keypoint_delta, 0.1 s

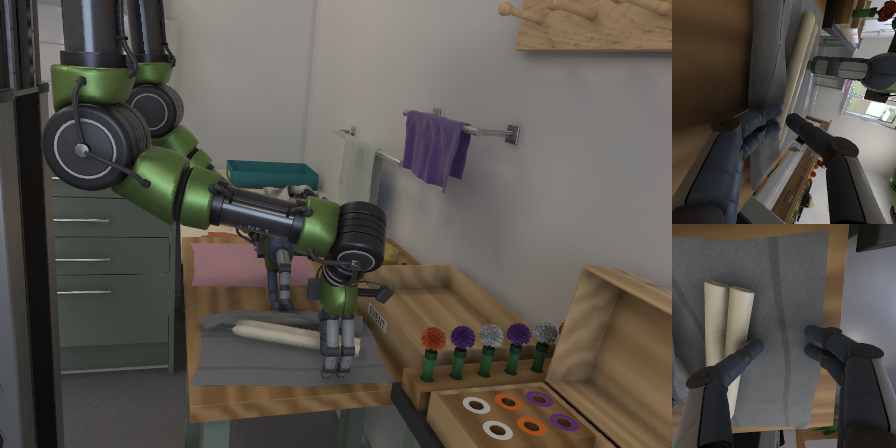R 34 435 745, -1 100 0, 22 0 -97, 45, tips 0 -32 146, 12 30 146, -12 30 147. L -54 410 886, 20 52 -83, 12 -86 -50, 3, tips 0 11 146, 12 -10 147, -12 -10 146. Camera 455, 3 28 96, 99 -10 0

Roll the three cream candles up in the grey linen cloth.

R500500508500499499500499499t500499500i500499500m500500500 L500500500500496498499504502t500500500i500499500m500500500
